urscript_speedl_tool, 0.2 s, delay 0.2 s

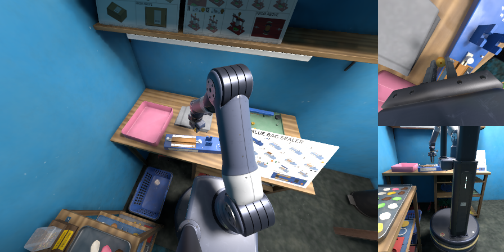R 47 714 455, 0 100 1, 59 1 -80, 23. Base. Head 14 56. Camera 1605, 0 83 56, 100 0 0

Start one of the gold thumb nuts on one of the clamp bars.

speedl(in_tool([-0.205, -0.105, -0.036, 0.02, 0.02, -1.84]), a=5)
rq_move(254)
set_base([0.000, 0.000, 0.00])
set_head([0.00, 0.00])
